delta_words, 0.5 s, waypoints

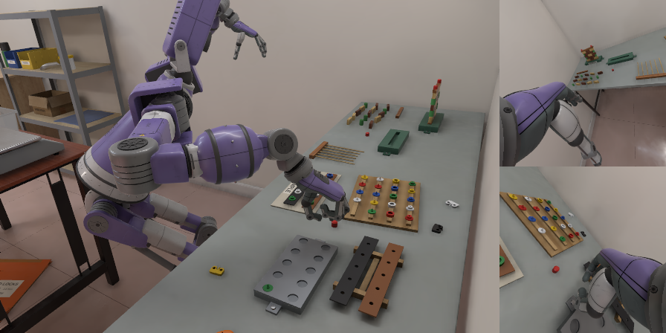R 144 489 705, -1 100 -7, 99 0 -12, 6, tips 17 32 107, 18 62 108, 7 44 74, -10 40 66. L -15 232 1539, 0 100 0, -99 0 -13, 96, tips 15 12 123, 21 -106 124, 4 -106 125, -13 -107 122. Camera 541, -3 43 90, 100 6 0

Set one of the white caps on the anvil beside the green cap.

R right 104 down 5 away 124 tipaway 4 close 1t500500500i500500500m500500500r500500500 L right 0
